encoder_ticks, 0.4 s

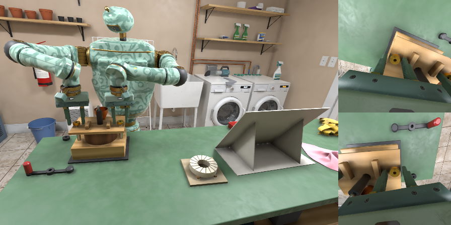R joints 108 37 -104 100 -114 97 23, 496 -171 158, 0 -1 -100, 16 -99 1, 40. L joints 90 10 -80 85 123 -121 -57, 494 6 159, 0 0 -100, 16 -99 0, 40. Torso joints 312. Base. Camera 1195 81 493, -90 18 -39, 17 98 6
3275,2468,867,3185,756,3157,2305,40,3074,2167,1138,3010,3443,673,1401,40,312,0,0,2048

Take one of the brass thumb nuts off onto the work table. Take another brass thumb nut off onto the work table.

3225,2474,930,3183,700,3210,2879,40,2992,2146,1246,3007,3434,537,872,40,313,0,0,2048
